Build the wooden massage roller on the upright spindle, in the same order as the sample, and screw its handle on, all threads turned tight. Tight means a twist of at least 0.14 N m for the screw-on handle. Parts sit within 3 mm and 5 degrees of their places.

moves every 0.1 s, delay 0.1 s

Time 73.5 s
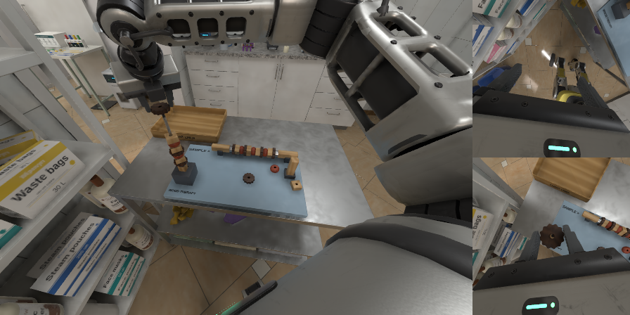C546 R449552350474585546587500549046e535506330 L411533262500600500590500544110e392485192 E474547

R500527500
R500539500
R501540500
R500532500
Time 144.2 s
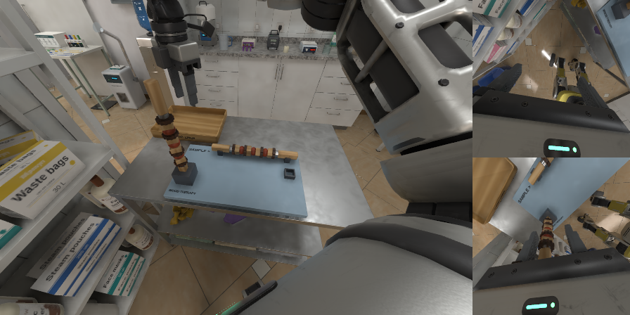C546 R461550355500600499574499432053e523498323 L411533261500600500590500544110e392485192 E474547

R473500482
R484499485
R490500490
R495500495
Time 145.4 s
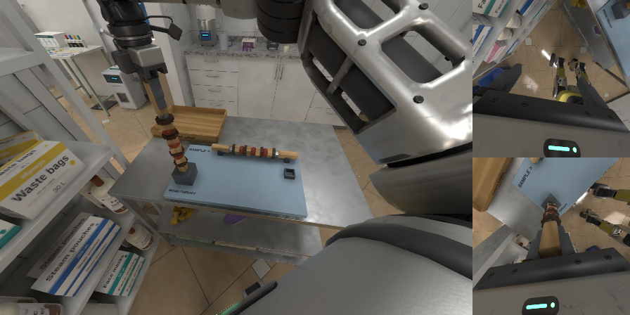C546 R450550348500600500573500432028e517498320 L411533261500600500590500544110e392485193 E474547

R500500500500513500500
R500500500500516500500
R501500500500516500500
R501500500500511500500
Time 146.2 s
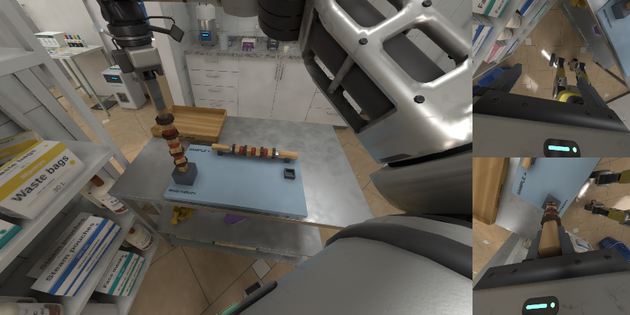C546 R450550348500600500558500419029e517497320 L411533261500600500590500544110e392485192 E474547

R511500508
R524500515e520494507
R540500514e537488510
R551500507
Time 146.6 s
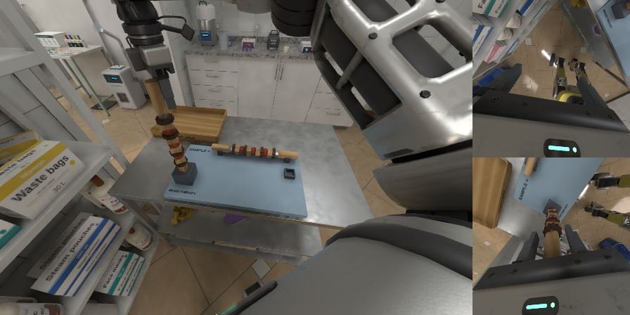C546 R460550352500600500558500418052e526495322 L411533261500600500590500544110e392485192 E474547

R555499494
R553499484
R544500481
R534500485
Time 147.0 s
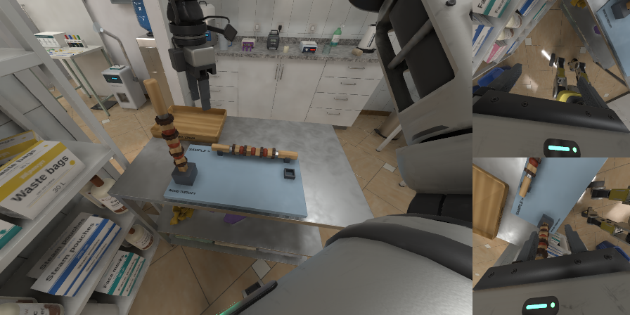C546 R479550349499600500557501418052e545490324 L411533262500600500590500544110e391485193 E474547

R519500492
hold
hold
hold
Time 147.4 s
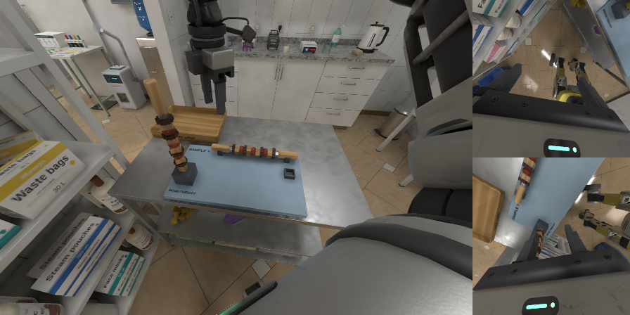C546 R486550346500600500557500418052e555489323 L411533261500600500590500544110e392485193 E474547

R500500500
hold
hold
hold
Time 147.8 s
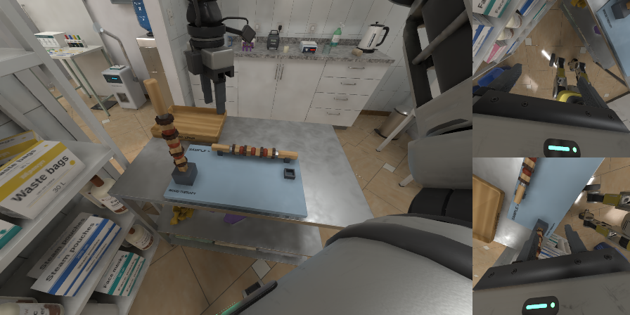C546 R486550346500600500557500418052e555489323 L411533261500600500590500544110e392485193 E474547

hold
hold
hold
hold
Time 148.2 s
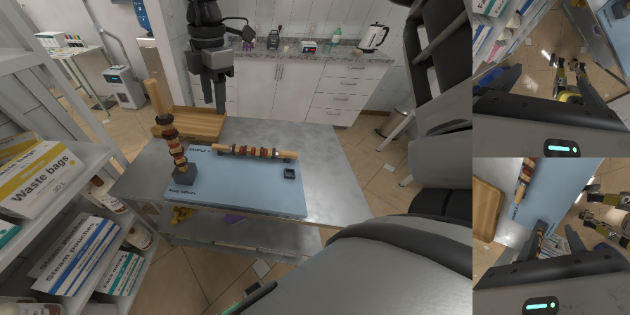C546 R486550346500600500557500418052e555489323 L411533261500600500590500544110e392485193 E474547

done
